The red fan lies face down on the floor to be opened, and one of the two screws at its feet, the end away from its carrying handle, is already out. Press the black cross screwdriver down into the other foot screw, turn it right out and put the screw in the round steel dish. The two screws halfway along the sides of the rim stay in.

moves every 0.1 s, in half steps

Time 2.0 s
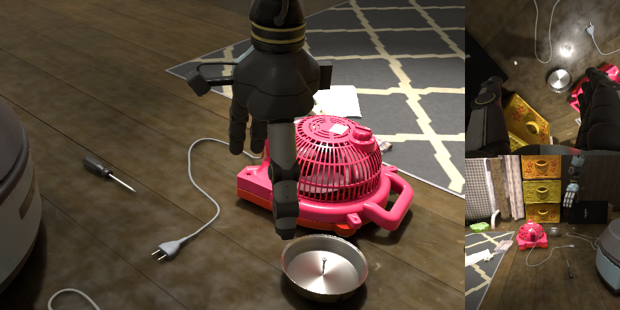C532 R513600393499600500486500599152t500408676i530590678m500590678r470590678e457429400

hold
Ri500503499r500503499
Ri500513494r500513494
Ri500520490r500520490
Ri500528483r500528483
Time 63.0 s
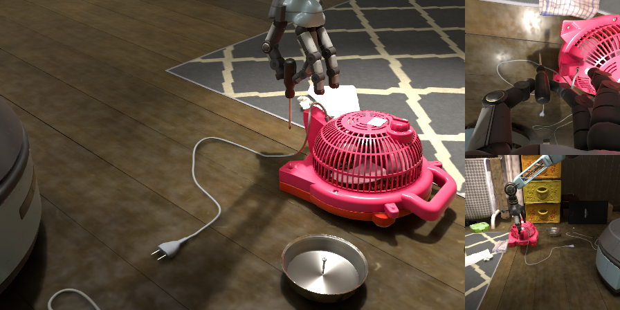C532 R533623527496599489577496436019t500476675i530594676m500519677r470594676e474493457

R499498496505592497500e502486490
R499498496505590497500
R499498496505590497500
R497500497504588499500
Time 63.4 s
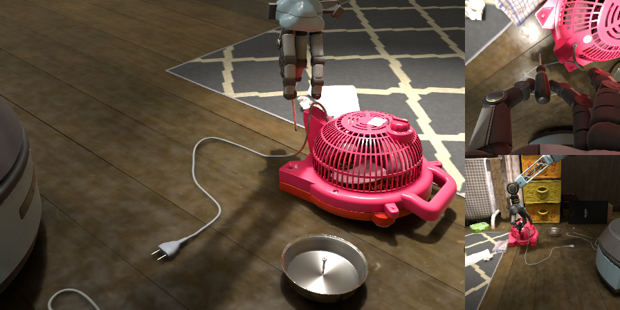C532 R532623527493600497513498401019t500476675i530594676m500519677r470594676e475490454

R496500499504586499500
R496500499505586497500
R497498497505584497500
R496498499505582497500
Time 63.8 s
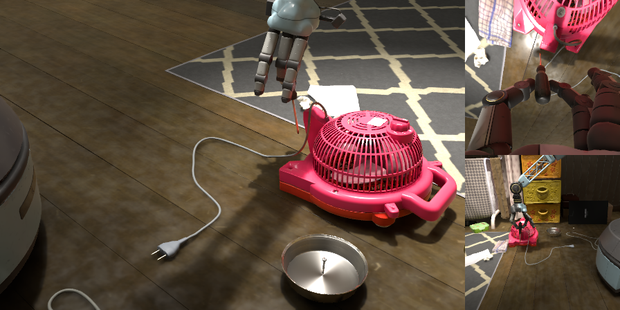C532 R532623527495600504452501412019t500476675i530594676m500519677r470594676e476486451

R496500499504582499500
R498498501504580499500e498462510
R498498500502580499500
R497498503503580497500
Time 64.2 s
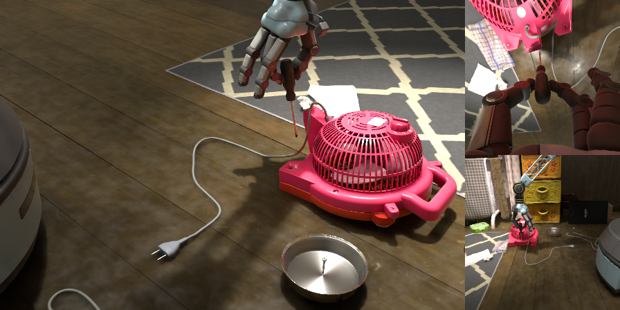C532 R531623527500600508411504454019t500476675i530594676m500519677r470594676e475479452

R497498503505578497500
R497498503504578499500
R498498501504580499500
R499498504502580499500
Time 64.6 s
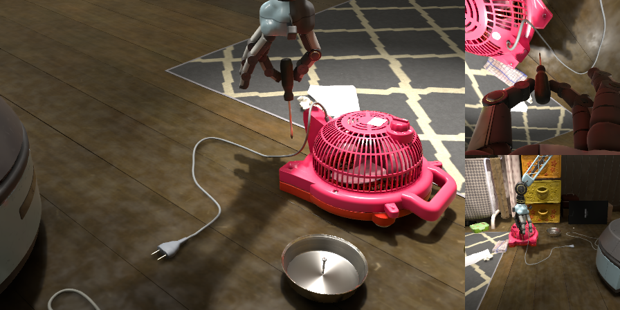C532 R531623527507599510401506510019t500476675i530594676m500519677r470594676e474471458

R499498504502580499500
R501498504503580497500
R501498504503582497500e478472575
R501498504505584497500
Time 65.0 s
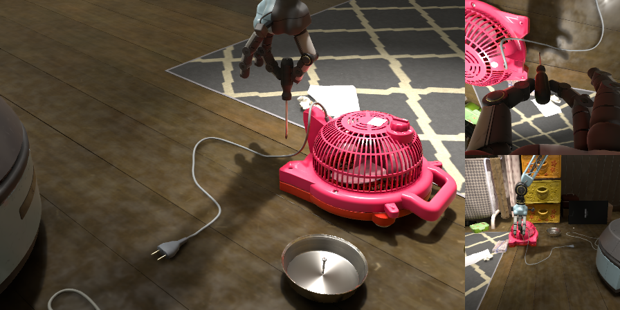C532 R531623528513599506424506564019t500476675i530594676m500519677r470594676e470465471

R503500505504586499500
R503498503504590499500
R503498505503594497500e465494584
R503498503503596497500
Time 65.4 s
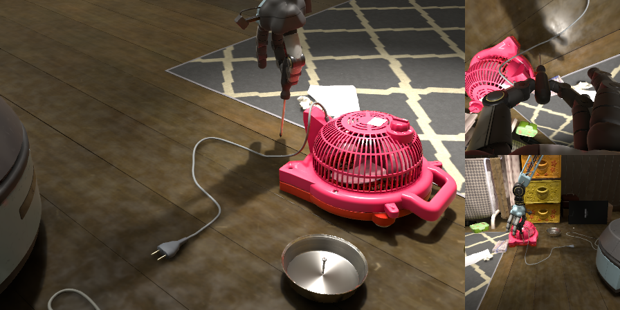C532 R532623529517599499480504598019t500476675i530594676m500519677r470594676e464462485

R505500503503600497500
R506500499505592497500
R501500504502556499500
R500498500500520500500
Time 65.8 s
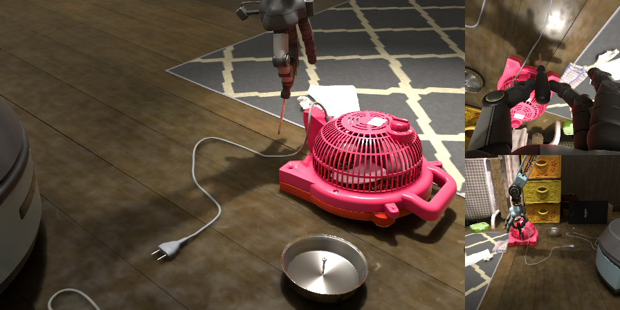C532 R533623529516598493532502595019t500476675i530594676m500519677r470594676e459464496

hold
hold
R500492500498494501500t500514495m500479491
R498484500497488503500t500511496m500482493
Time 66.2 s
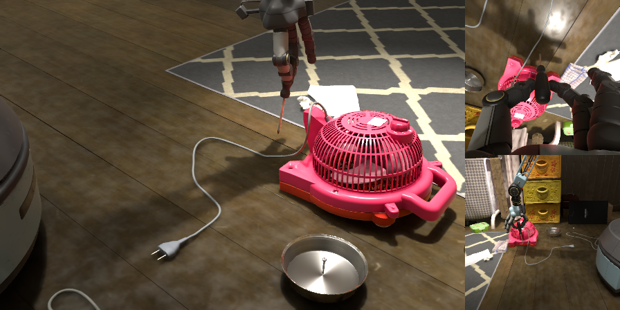C532 R533622529515598492530503595019t500476675i530594676m500519677r470594676e459464497

R494474501494480507500t500509497m500485495e511488478
R486470497491474510500t500508498m500487496e514482466
R475476494489468512500t500507498m500488496e516482459
R463484491488466514500m500489496e517486457
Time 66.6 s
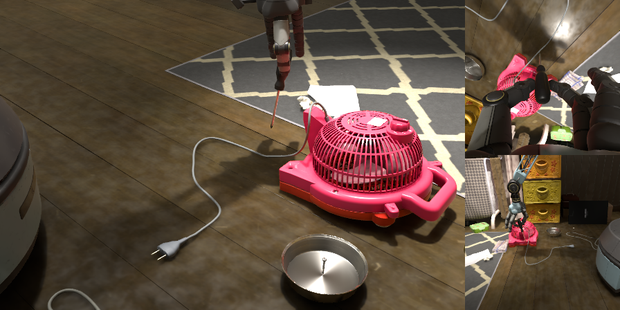C532 R530617528511599489513510599020t500476675i530594676m500519677r470594676e461460491

R457492490490466514500t500507498m500490496e513488464
R453494489490464514500t500506498e505486481
R449498488492464515500m500491497e502488490
R448498487492464515500e500486490
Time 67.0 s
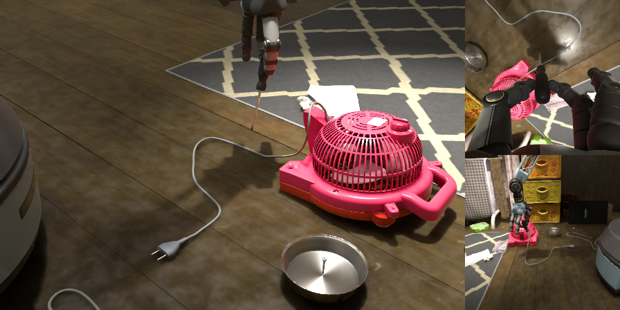C532 R518616525504599484483517597020t500476675i530594676m500519677r470594676e463457486

R449496488493466513500
R449496488493466513500
R448496487494464515500
R448498487494464515500
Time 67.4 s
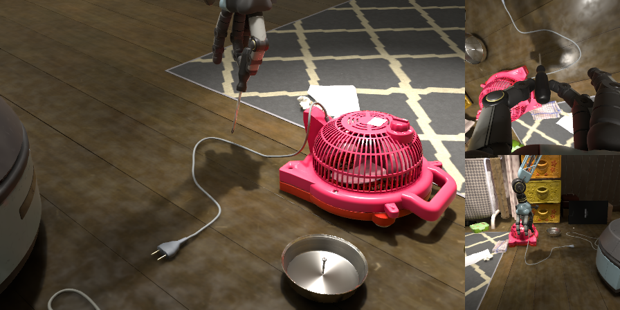C532 R507615523500598480456518588021t500476675i530594676m500519677r470594676e463454484

R449498488495464513500
R449500488495466513500
R450504486495466513500
R448510485497464512500
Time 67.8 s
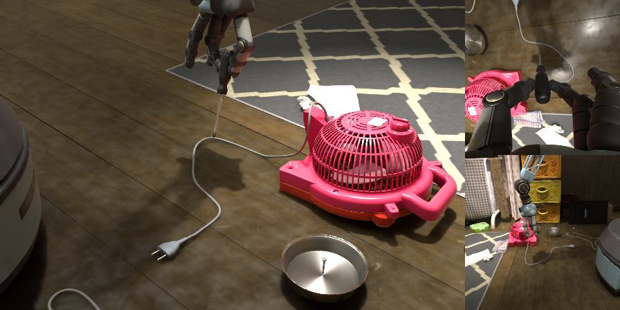C532 R497616520497597476434516573021t500476675i530594676m500519677r470594676e463452483

R449514488497464512500
R449514488497464512500
R448516487497464512500
R448516487500464510500
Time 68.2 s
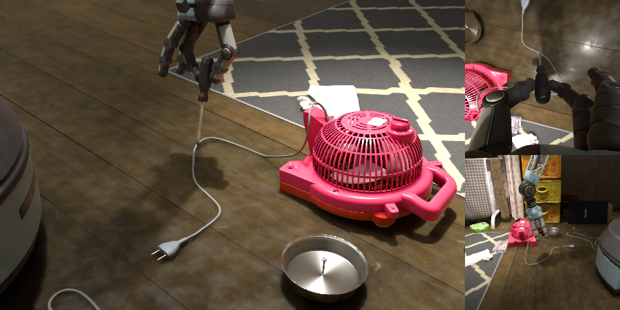C532 R486619517496596474415511552021t500476675i530594676m500519677r470594676e463452482

R448518487500464508500
R448518487500462508500
R446516487498462508500e491496518
R446516487498464508500e488494524
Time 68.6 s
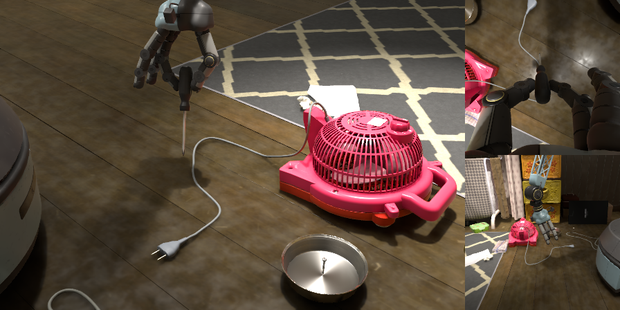C532 R474623514498596472404506527021t500476675i530594676m500519677r470594676e462451485

R446516487501464506500e488496526
R446518485501462504500e485494527
R446516487499462504500
R444516486499462504500
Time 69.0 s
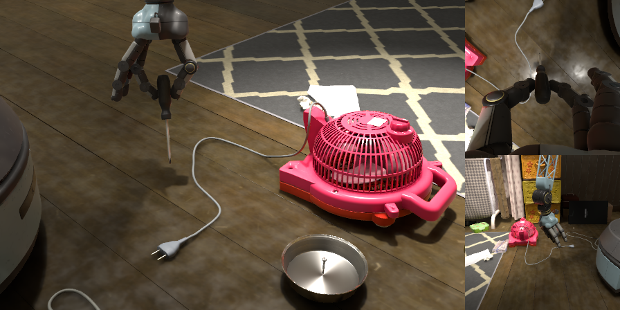C532 R463626511503596472400503500021t500476675i530594676m500519677r470594676e458450491

R446518487499462504500
R446518487500462502500
R443518488500462502500
R444516486498462501500
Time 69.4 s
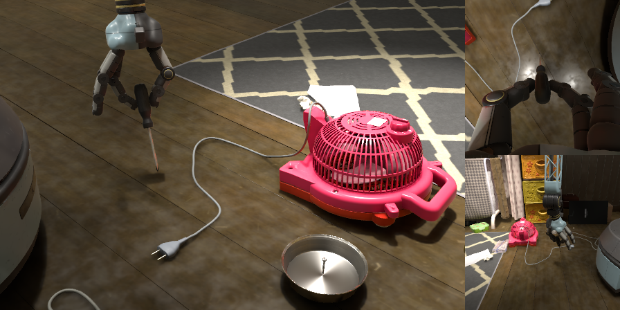C532 R451630508509596474404501471021t500476675i530594676m500519677r470594676e452450501

R444516484496462501500e478512540
R444518486496462499500e499522514
R446520487498464500500e502528509
R449524490498466500500e504534509
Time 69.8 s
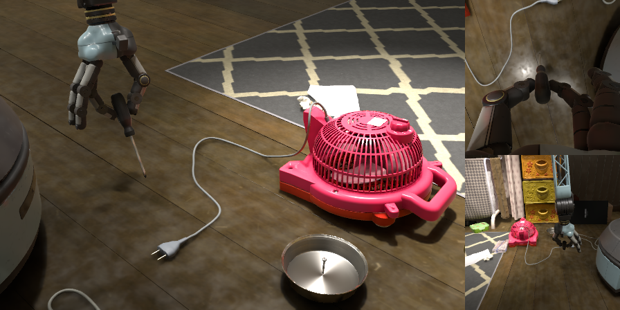C532 R440634505516596475415500447021t500476675i530594676m500519677r470594676e450454507

R459534490498474500500e506546510
R470546495500482500500e517558496
R480554507503490503500e524562485
R483556519509498506500e523560483
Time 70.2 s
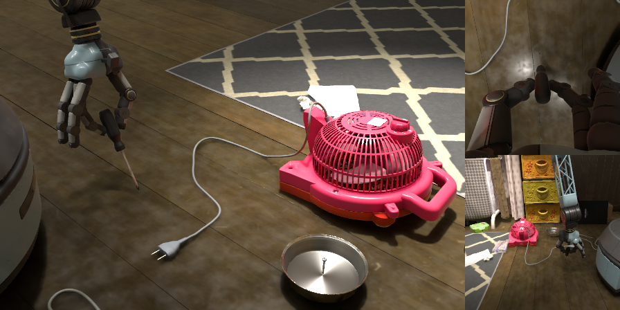C532 R434644505518596478422500437021t500476675i530594676m500519677r470594676e453465507

R478556530514500510500
R474554533518500512500
R474556531519500515500
R479560528519500515500
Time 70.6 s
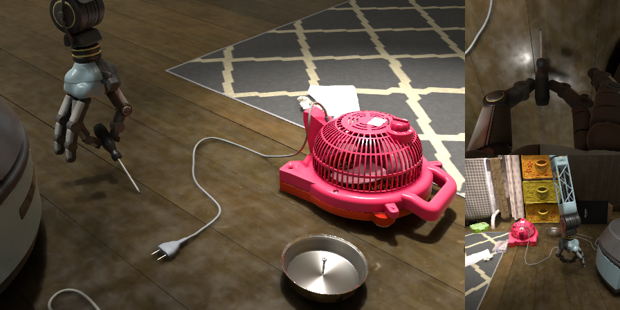C532 R429657512509599489422500437021t500476675i530594676m500519677r470594676e458477502

R482562522519500515500
R485558519518500512500
R491548512512500509500
R494538507509500506500
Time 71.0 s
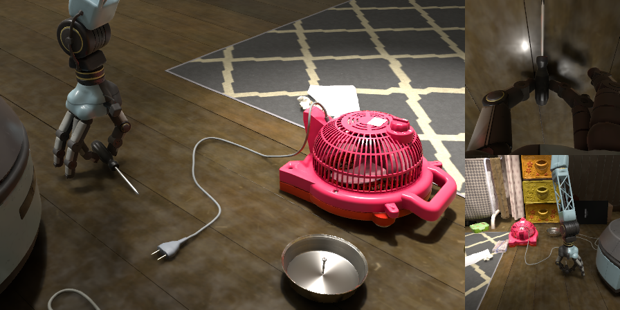C532 R426668516501600498422500437021t500476675i530594676m500519677r470594676e463491493

R497524503
R500514502t500504499m500493498
R500506502t500501500m500498500
Rt500499500m500501500
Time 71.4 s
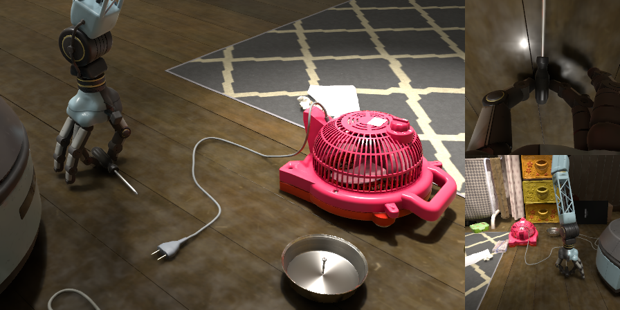C532 R425671516500600500422500437021t500475675i530594676m500520678r470594676e464495491

hold
hold
Rt500499500m500501500
Rt500497500i500502499m500503500r500502499
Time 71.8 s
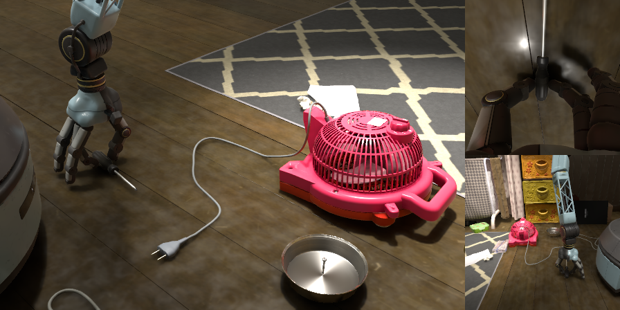C532 R425671516500600500422500437024t500474675i530594676m500522678r470594676e464495490

Rt500492500i500512494m500509500r500511494
Rt500493500i500517491r500517491
Rt500496500i500521488r500522487
Ri500518488r500517489
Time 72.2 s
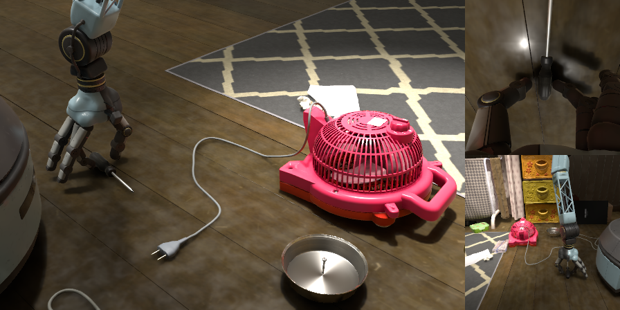C532 R425671516500600500422500437039t500467676i530614666m500530678r470614665e464495490

Ri500513490r500512491
Rr500507494
Ri500504496r500505496
hold
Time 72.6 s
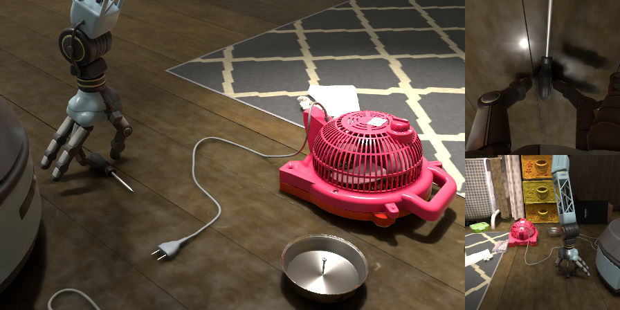C532 R425671516500600500422500437040t500467676i530623658m500530678r470624657e464495490

hold
R500484500
R500466500i500501500e501464502
R502440500
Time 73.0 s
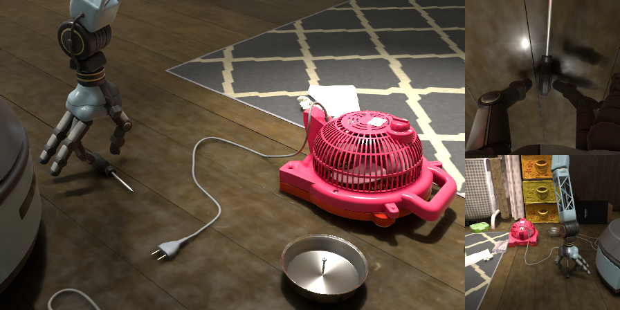C532 R425666516500600500422500437040t500467676i530625656m500530678r470625657e464492490

R498424500
R500430500
R498454500
R500478498
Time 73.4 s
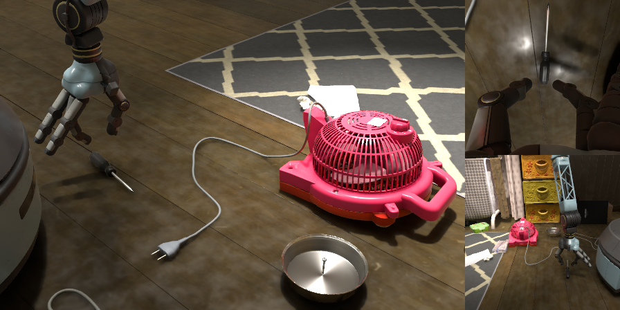C532 R425654516500600500422500437040t500467676i530625657m500530678r470625657e465479489

Re497490505
R500500500
hold
hold
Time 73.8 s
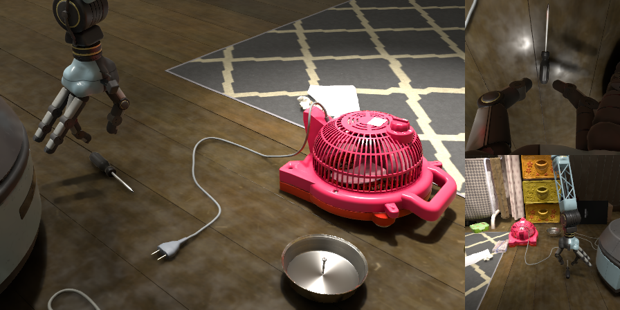C532 R425653516500600500422500437040t500467676i530625657m500530678r470625657e464478490

Re508508483
Re517516465
Re521518454
Re520524453
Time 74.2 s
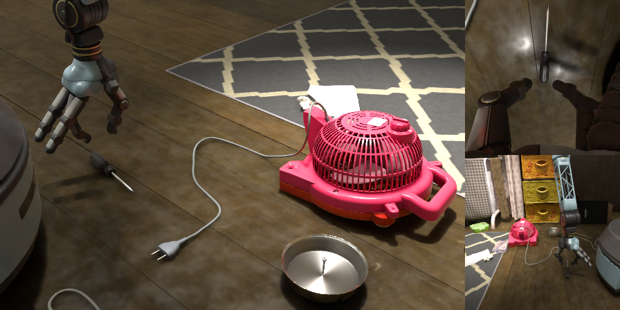C532 R425653516500600500422500437040t500467676i530625657m500530678r470625657e467480484

Re520524449
Re520526451
Rt500499500m500501500e515522454
R504496501500496500500t500495500m500505500e508510475
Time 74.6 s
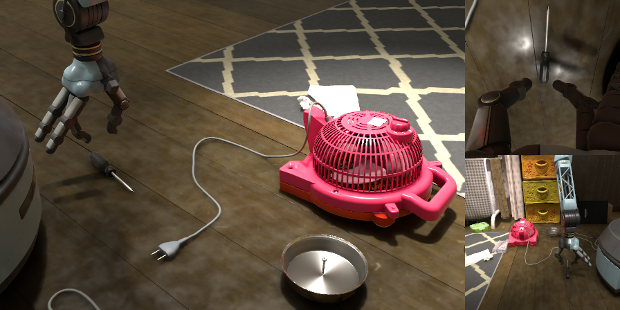C532 R425653517500600500422500437040t500467676i530625657m500531678r470625657e470485475

R507492506498490501500t500492500m500508500
R515482514495482503500t500491500m500509500
R521474522493472502500
R528466527493466504500
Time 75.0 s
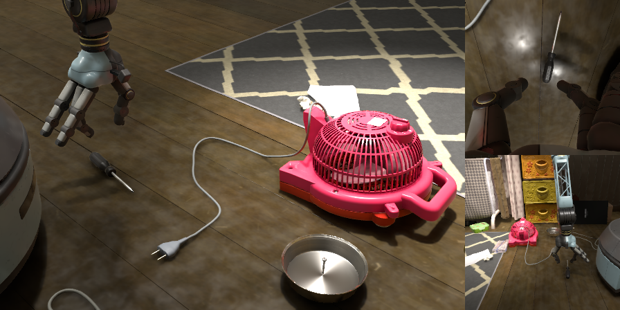C532 R429649520499600496434496425058t500459676i530625657m500540678r470625657e468478482

R528466527491464504500
R530464530491464504500
R528464529490462506500
R530464528490462506500
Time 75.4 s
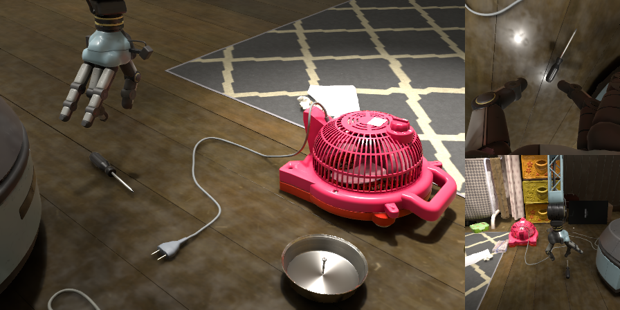C532 R435642526497599489456489411060t500458676i530625657m500541678r470625657e461466494

R531466526491464504500
R532472522493464504500
R533474516492462506500
R541480510492462508500
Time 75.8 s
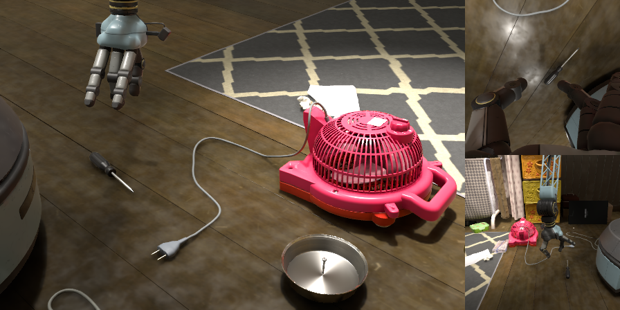C532 R442636530497598483482482403060t500458676i530625657m500541678r470624657e462464491

R547486503492464508500
R550490498494464507500
R552490496494462507500
R552490498494462507500
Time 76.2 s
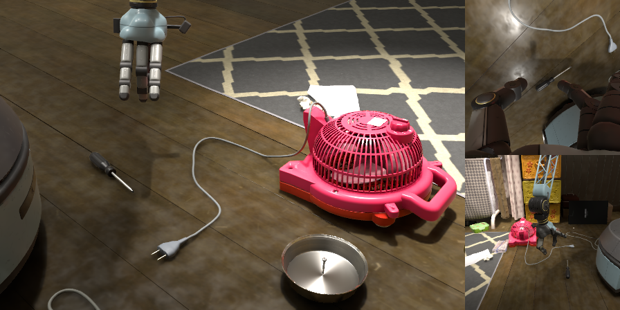C532 R453633529497597477510477403060t500458676i530625657m500541678r470624657e465467485

R552490498494462509500
R552490498494462507500
R552490496494464507500
R552490496496464507500
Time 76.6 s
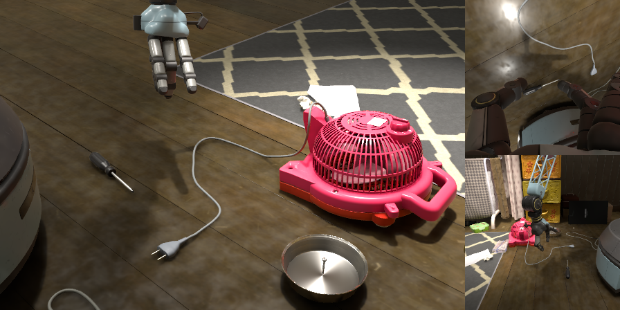C532 R464631529498596472537475411060t500458676i530625657m500541678r470624657e467469481

R552490496496462509500
R552490496494462507500
R552490498494464507500
R552488498494464507500
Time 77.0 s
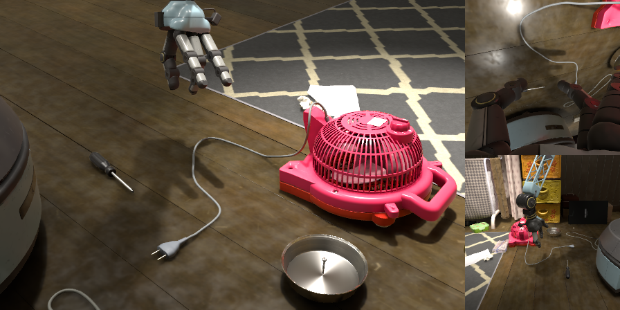C532 R475629528501595468561475425060t500458676i530625657m500541678r470624657e468472478

R552490496494462507500
R550490496496462507500
R552490496496462507500
R554488497494464507500
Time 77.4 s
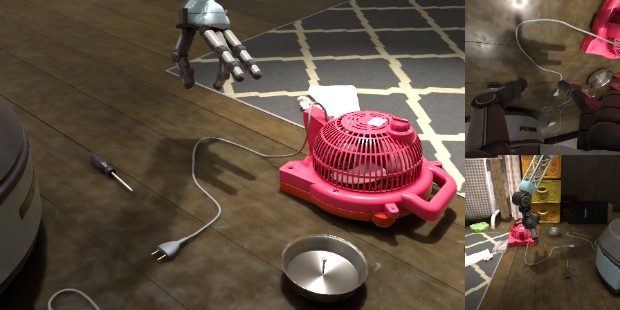C532 R486627527504594466581477446060t500458676i530625657m500541678r470624657e469473476

R552488498494464507500
R552488496494462507500
R552488496497462505500
R552490496497462505500
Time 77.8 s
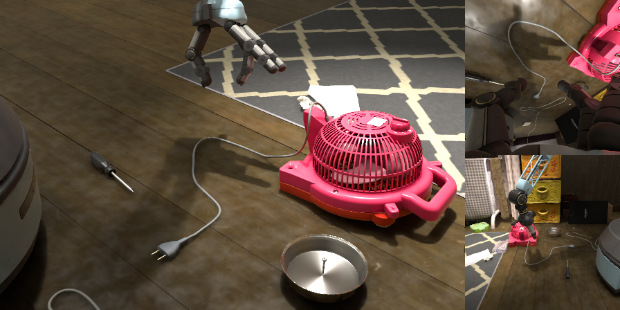C532 R496625527508593464592479468060t500458676i530625657m500541678r470624657e470475475

R554488497495464505500
R552490496493464504500
R554488497493462504500
R552490496493462504500
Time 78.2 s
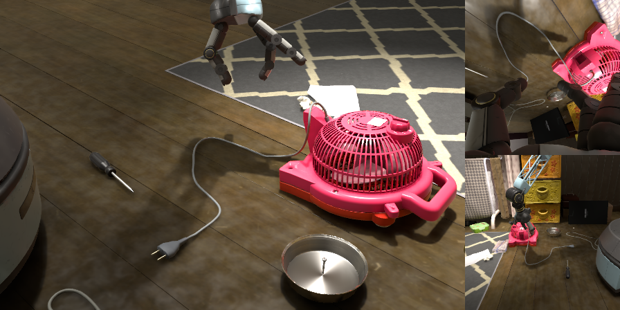C532 R509622526515592463599483499060t500458676i530625657m500541678r470624657e470476475

R552488496495462505500
R552490496495462503500
R555488495493464502500
R552492496493464502500
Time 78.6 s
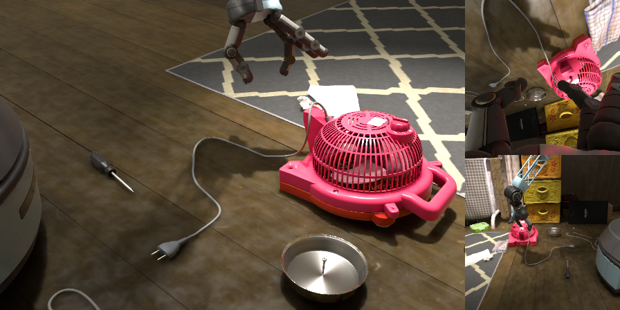C532 R520620525522591464596487526060t500458676i530625657m500541678r470624657e470476474

R551498494493464502500
R547510493491464502500
R547522493489464502500
R545530492489464502500
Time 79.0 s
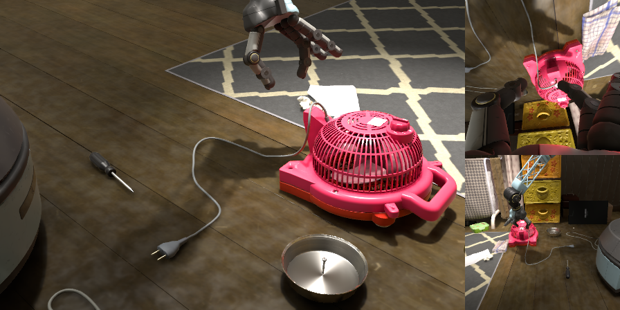C532 R531623524529589465585492551060t500458676i530625657m500541678r470624657e471480474

R544534488489464502500
R542536490489464502500
R537534491490464500500
R531526493492472500500
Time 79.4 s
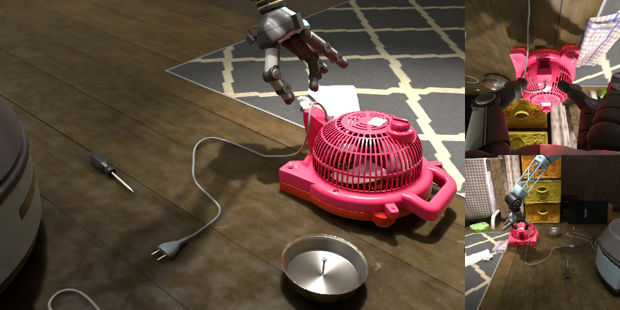C532 R539630522537587466569498572060t500458676i530625657m500541678r470624657e470487475

R522516493496482499500
R511510497498492500500
hold
hold
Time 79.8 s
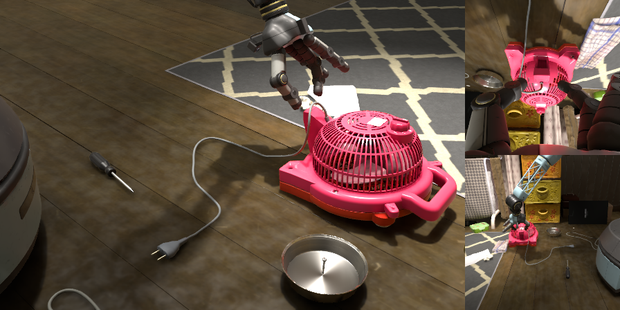C532 R541632521539586467565500576060t500458676i530625657m500541678r470624657e470490475

hold
hold
R502504499
R505510497
R508522492
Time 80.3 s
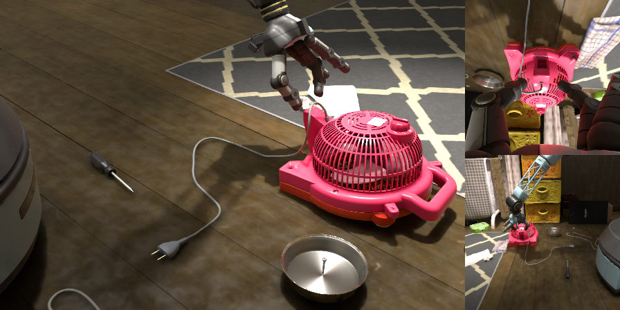C532 R542633521539586467566499575060t500458676i530625657m500541678r470624657e470491475

R511530490
R513534489
R513532489
R511526490
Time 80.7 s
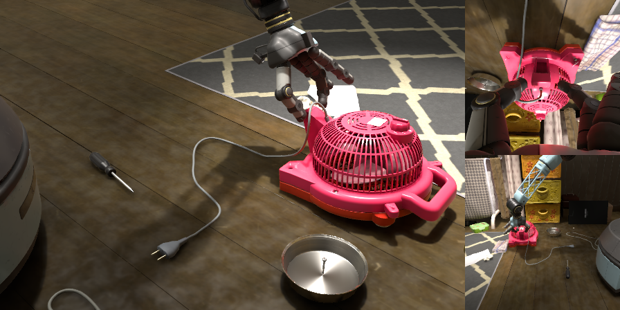C532 R545639519539586467566500575060t500458676i530625657m500541678r470624657e470497475

R508522492
R507512496
R505508497
hold
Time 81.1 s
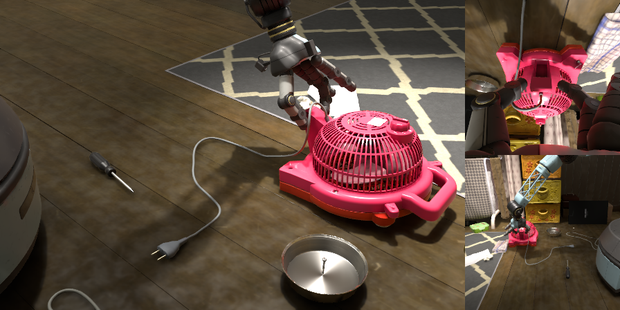C532 R546643518539586467566499575060t500458676i530625657m500541678r470624657e469501475

hold
Rt500501500m500498500
Rt500505500m500495500
hold
Rt500505500m500495500
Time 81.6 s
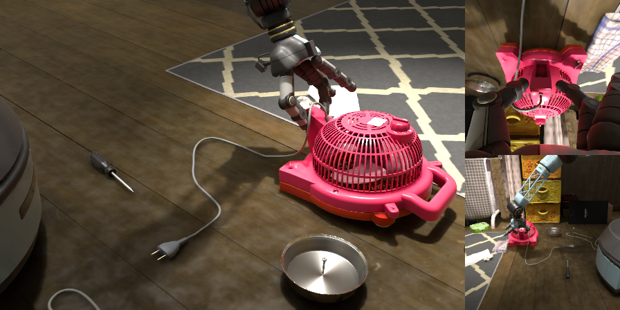C532 R546643518539586467566499575052t500461676i530625657m500536678r470624657e469501475

Rt500505500m500495500
Rt500505500m500495500
Rt500505500m500495500
Rt500505500m500495500
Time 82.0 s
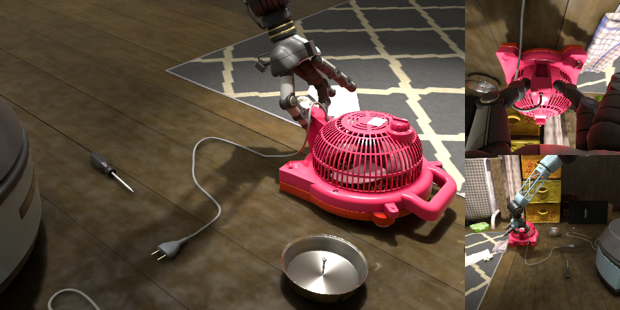C532 R546643518539586467566499575041t500467676i530625657m500531678r470624657e469501475

Rt500505500m500495500
Rt500505500m500495500
Rt500499500m500499500
Rt500507498i500498502m500487496r500498502
Rt500516494i500495505m500474490r500495505
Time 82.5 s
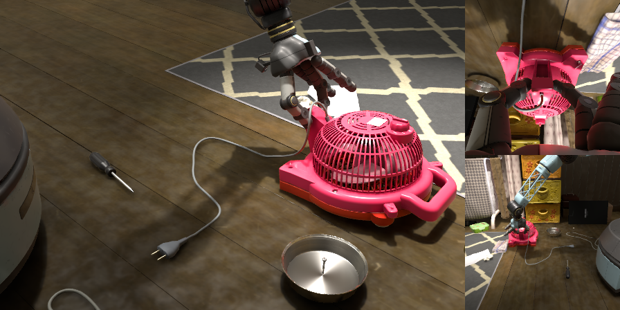C532 R546643518539586467566499575034t500469676i530624658m500526678r470624658e469501475

Rt500523491i500492507m500466485r500492506
Ri500492507m500468486r500492507
Rt500523492i500492506m500467486r500492506
Ri500492506r500492506
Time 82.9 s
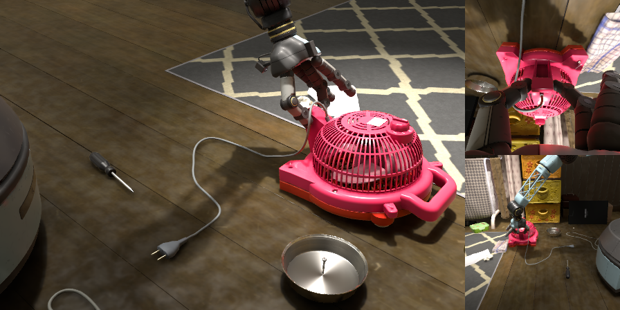C532 R546643518539586467565499576032t500471675i530614666m500526677r470614666e469501475

Ri500493505r500492505
Ri500493505r500492505
R498498500i500496502r500492505
R495498497500498500500r500492504
